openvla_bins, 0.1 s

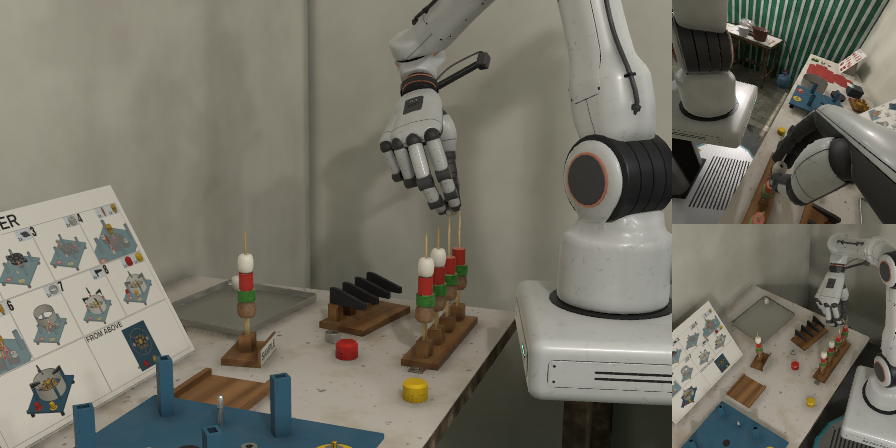R 186 -41 1535, 29 95 7, -38 19 -91, 16, tips 22 47 177, 34 84 178, 9 86 178, -14 58 86, -30 57 78. Base. Camera 522, 0 -98 -21

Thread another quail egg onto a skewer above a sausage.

128 128 128 128 128 128 3 128 128 128 128 128 128 128 128 128 128 128 128 128 128 128 128 128 128
